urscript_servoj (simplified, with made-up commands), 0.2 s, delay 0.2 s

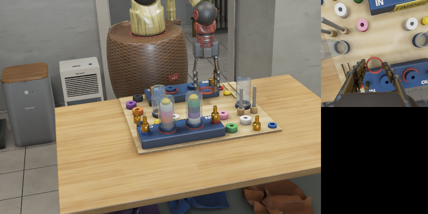R joints 14 19 31 94 -3 35 23, 558 -152 76, 2 -1 -100, -57 -82 0, 57. Torso joints 287. Base. Camera 1724 -1244 769, -72 54 -44, 62 78 -6
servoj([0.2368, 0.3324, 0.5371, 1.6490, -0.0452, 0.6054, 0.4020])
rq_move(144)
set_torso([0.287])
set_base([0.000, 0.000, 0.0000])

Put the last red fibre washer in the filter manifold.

servoj([0.2602, 0.1893, 0.5727, 1.8066, -0.0519, 0.5683, 0.3868])
rq_move(151)
